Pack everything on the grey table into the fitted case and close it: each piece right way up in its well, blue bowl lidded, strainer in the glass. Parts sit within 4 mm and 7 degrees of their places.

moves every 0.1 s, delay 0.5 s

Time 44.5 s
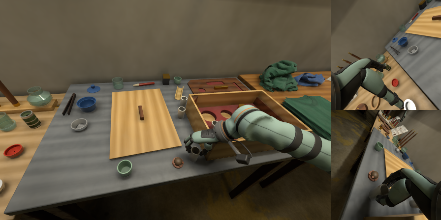C543 R534606313500600500405499532026t513520604i518559605m503559605e621570274 L391570295500600500524500403080t513510603i518411604m503410605e369548206 E486526

R506450504t501511498i499493499m500496499
R511453507t501512497i499492498m500495498
R516463511t501513497e501484499
R524475517e501491497
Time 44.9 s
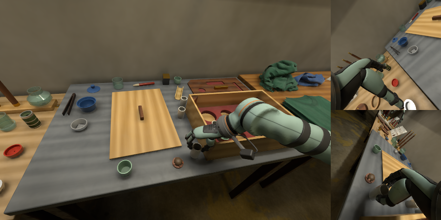C543 R534593313500600501405500532026t513520604i518559605m504559605e622563276 L391570295500600500524500403080t513510603i518411604m503410605e369548206 E486526

R532487523e504498494
R538499528e504503494
R541509530
R542515530500501499500
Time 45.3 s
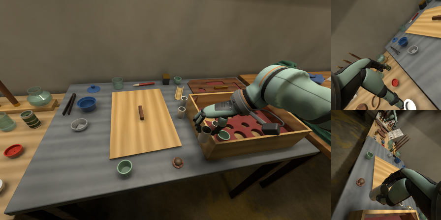C543 R539576317500600501405499532025t513521604i518558605m504558605e622551276 L391570295500600500524500403080t513510603i518411604m503410605e369548206 E486526

R541520530
R540521529
R539522529
R533523525
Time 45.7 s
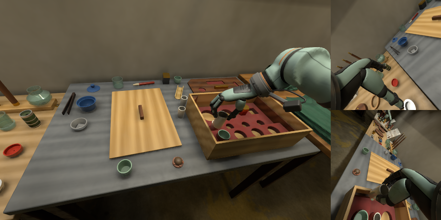C543 R554574329499600500405499531025t513521604i518558605m504558605e625551272 L391570295500600500524500403080t513510603i518411604m503410605e369547206 E486526

R524525517
R515525510
R507522504
R502514500
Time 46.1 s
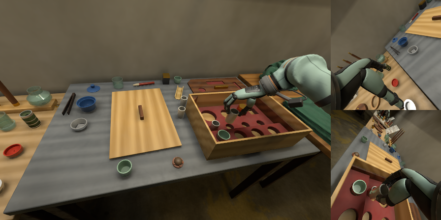C543 R572584343498600500405499532025t513521604i518558605m504558605e624557273 L391570295500600500524500403080t513510603i518411604m503410605e369548206 E486526

R500505499
hold
hold
R499501499498500500500
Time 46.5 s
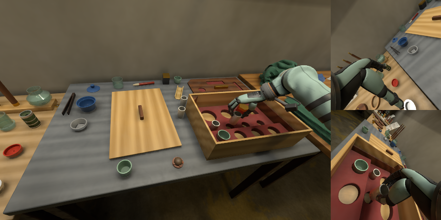C543 R579595348499600500405499532025t513521604i518558605m504558605e622563274 L391570295500600500524500403080t513510603i518411604m503410605e369547206 E486526

R499504500497500501500
R499505500
R500506499
R501507498
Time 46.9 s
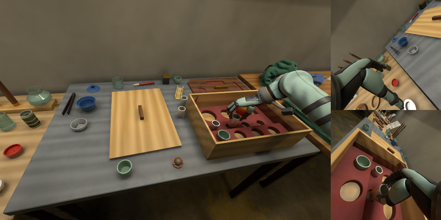C543 R579596348500600500405500532025t513521604i518558605m504558605e622564274 L391570295500600500524500403080t513510603i518411604m503410605e369547206 E486526

R500507498
R500508499
R500508499
R500504499
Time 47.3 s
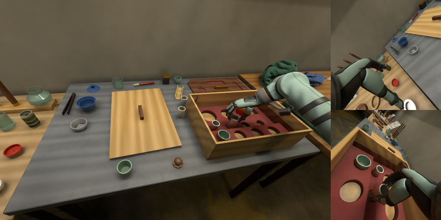C543 R579600349499600497405500532025t513521604i518558605m504558605e621566275 L391570295500600500524500403080t513510603i518411604m503410605e369547206 E486526

hold
hold
R500499499t501507498i500496499m500498499
Rt501500500i500499500m500499500
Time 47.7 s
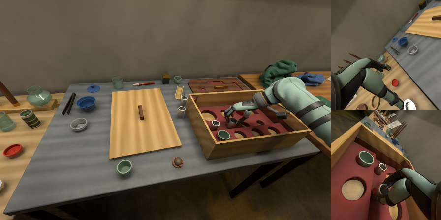C543 R579604349499600497405500532025t513521604i518558605m504558605e621568275 L391570295500600500524500403080t513510603i518411604m503410605e369547206 E486526

Rt500499500i500501500m500501500
Rt500499500i500502500m500502500
Rt500498500i500502500m500503500
Rt500498500i500503500m500503500
Rt500496500i500504500m500504500
hold
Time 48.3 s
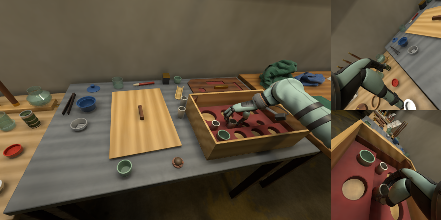C543 R579604349499600497405500532027t513519604i518559605m503559605e621568275 L391570295500600500524500403080t513510603i518411604m503410605e369547206 E486526

hold
hold
R500492498t500498500i500502500m500502500
R499482498500501500500
R498475497500505500500t500496500i500504500m500504500
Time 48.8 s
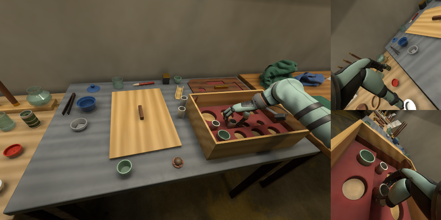C543 R579604349499600497405500532037t513515604i518564605m503564605e621568275 L391570295500600500524500403080t513510603i518411604m503410605e369547206 E486526

R495473495500511499500
R492475492500517499500
R490477490501523500500
R488478489501526500500
R487479489501527500500
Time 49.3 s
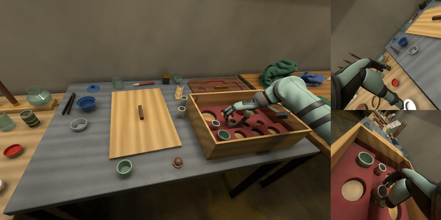C543 R579599348499600497406500534040t513513604i518566605m503566605e622565274 L391570295500600500524500403080t513510603i518411604m503410605e369547206 E486526

R487480489501527500500e503469490
R488480489500526500500e500471493
R489481489500525500500
R490482490501523500500
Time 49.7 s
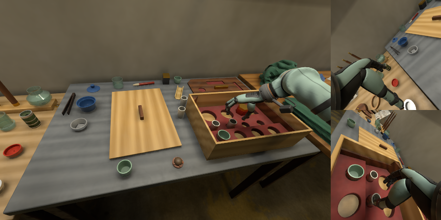C543 R575589345500600498420501560046t513510604i518569605m503569605e627553268 L391570295500600500524500403080t513510603i518411604m503410605e369547206 E486526

R492485492501519501500
R494489494501514501500
R497493496500508500500
R499496498500503500500
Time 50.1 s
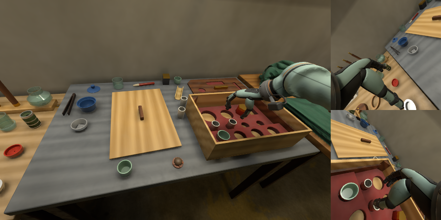C543 R569581341500600499451501587046t513510604i518569605m503569605e627539264 L391570295500600500524500403080t513510603i518411604m503410605e369548206 E486526

R500498498
hold
hold
B502498498
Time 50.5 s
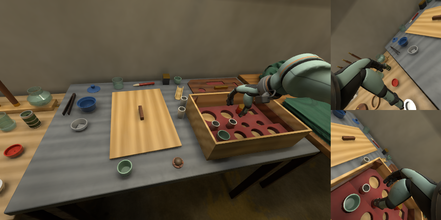C543 R566575339500600500474500597046t513510604i518569605m503569605e626537265 L391570295500600500524500403080t513510603i518411604m503410605e369548206 E486526

B508492492
R502500500 B515483483
B523475475
B530467467
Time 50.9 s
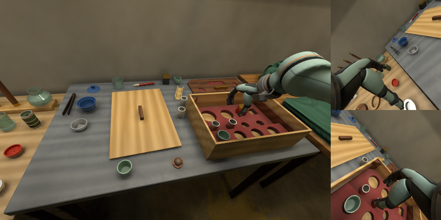C543 R565575338500600500476500597046t513510604i518569605m503569605e626537265 L391570295500600500524500403080t513510603i518411604m503410605e369548206 E486526

B535461461
B538456457
B541453454
B542452452
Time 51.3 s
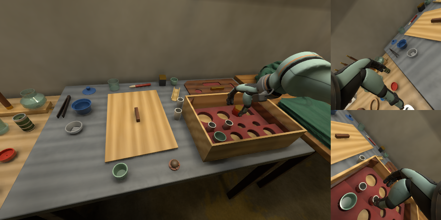C543 R566575339501600500476500597046t513510604i518569605m503569605e630537268 L391571296500600501524500403080t513510603i518411604m503410605e372548212 E486526

B541453453
B539456456
L500498497500500500500 B535460460
B530466466
